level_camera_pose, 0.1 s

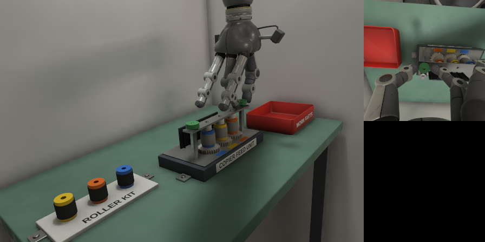R 133 155 664, 0 100 0, -66 0 -75, 32, tips 0 -29 176, 30 123 159, 0 27 178, -30 125 157. Camera 276, -3 30 96, 100 9 0
R533539416500600500434500425032t500500500i500500500m500500500r500500500

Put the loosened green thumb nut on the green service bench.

Rt500499500i500502498
